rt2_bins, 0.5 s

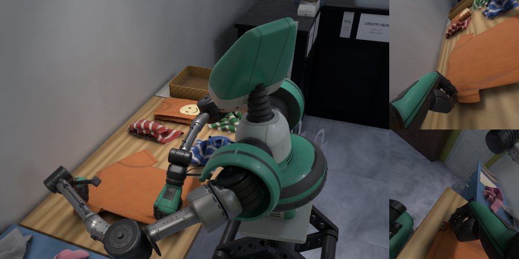R 293 115 30, 0 0 -100, 5 100 0, 0, tips 15 51 119, 24 58 125, 4 56 124, -13 52 122, -28 54 109. L 600 158 65, 0 0 -100, -36 93 0, 0, tips 12 -47 120, 19 -58 126, 3 -57 126, -12 -50 122, -28 -52 109. Base. Camera -108 918 978, 31 -78 -55, -94 -35 -3

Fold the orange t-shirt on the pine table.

0 128 120 133 128 128 128 255 128 128 128 128 128 128 128 128 128 128 128 128 128 128 128 126 97 147 128 128 91 255 128 128 128 128 129 128 128 128 128 128 128 128 128 128 128 128 128 128
